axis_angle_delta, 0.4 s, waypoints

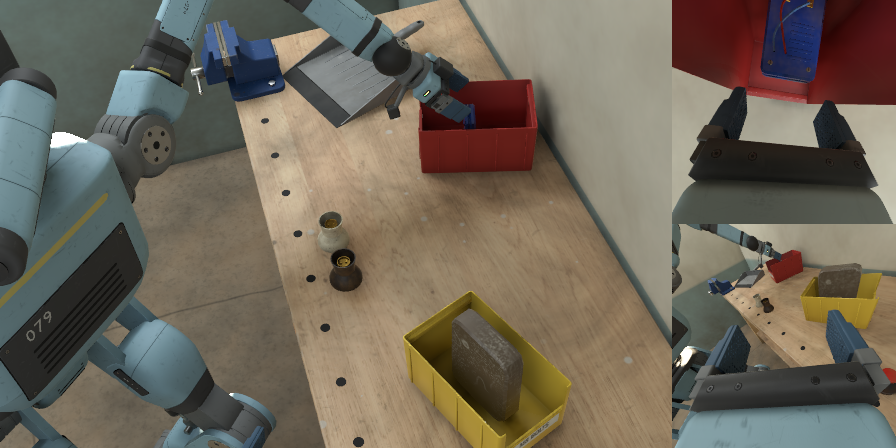R 602 -64 1144, -12 99 -7, 99 11 -10, 94. L 429 796 1026, 66 36 -66, -47 88 0, 82. Camera 1020 -435 2202, -41 53 -75, 85 51 -10

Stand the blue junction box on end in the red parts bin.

right position: 0.0 0.0 0.0
left position: -2.0 -2.8 6.8; rotation: -0.50 -0.23 -0.83 0.1
